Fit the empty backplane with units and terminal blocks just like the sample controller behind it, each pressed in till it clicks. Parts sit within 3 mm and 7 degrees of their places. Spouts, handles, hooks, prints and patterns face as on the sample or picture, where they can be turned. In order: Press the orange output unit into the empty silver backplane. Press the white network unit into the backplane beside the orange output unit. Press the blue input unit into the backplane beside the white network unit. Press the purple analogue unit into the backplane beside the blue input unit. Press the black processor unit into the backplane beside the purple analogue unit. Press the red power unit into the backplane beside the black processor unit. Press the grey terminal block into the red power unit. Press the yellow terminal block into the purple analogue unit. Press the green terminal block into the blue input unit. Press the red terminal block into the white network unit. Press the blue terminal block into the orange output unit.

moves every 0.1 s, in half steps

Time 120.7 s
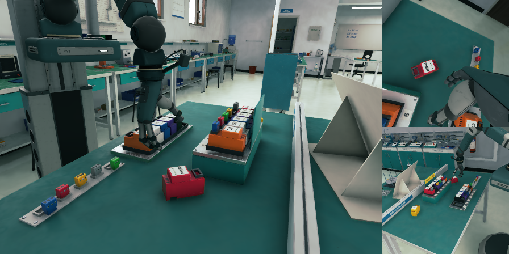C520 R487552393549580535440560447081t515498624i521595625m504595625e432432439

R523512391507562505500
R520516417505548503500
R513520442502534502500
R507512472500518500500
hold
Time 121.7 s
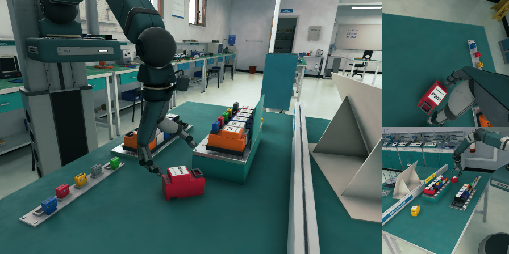C520 R492560374557580518424560476081t515498624i521595625m504595625e434452431

R500572500
R500564500
R500546500t500505500i500495500m500495500
R500526500
R498512500i500495500m500495500
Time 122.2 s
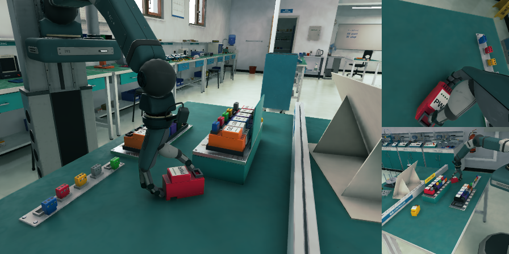C520 R492574373557580518424560476075t515501624i521591625m504591625e436463429

R500504500t500499500i500501500m500495500
Rt500501500i500499500m499500500
Rt500512501i500493501m500498500
Rt501524500i500487500m500495500
Rt501531498i500483499m500491499
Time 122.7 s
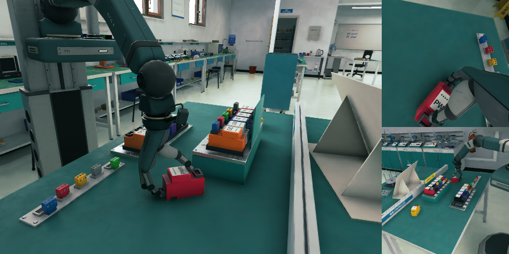C520 R492574373558580518424560476072t515502625i521588626m504589625e436463429

hold
R500504500i500483499m500491499
hold
R500500500
R500478500500498500500
R501448504500496500500
R500412512500492500500
